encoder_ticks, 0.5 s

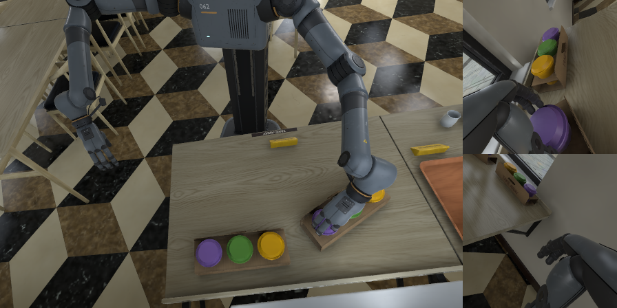R joints 75 85 -95 95 121 -31 -32, 601 -360 148, 0 1 -100, 77 64 0, 88, tips 17 -6 124, 28 99 124, 6 99 125, -17 99 121. L joints 35 52 -20 62 81 -61 -43, 662 438 94, 2 -1 -100, -81 58 -2, 69, tips 17 -5 124, 27 -90 125, 6 -90 125, -13 -41 60. Torso joints 664. Base. Camera 956 296 881, -50 -23 -83, -25 96 -11
2903,3018,971,3130,3421,1698,1679,88,17,-6,124,28,99,124,6,99,125,-17,99,121,2444,2639,1823,2749,2974,1351,1556,69,17,-5,124,27,-90,125,6,-90,125,-13,-41,60,664,0,0,2048

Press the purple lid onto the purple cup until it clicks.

2903,3018,971,3130,3421,1698,1679,88,17,-6,124,28,99,124,6,100,125,-17,99,121,2441,2647,1826,2764,2974,1345,1566,69,17,-4,124,27,-89,125,6,-90,125,-13,-41,60,664,0,0,2048
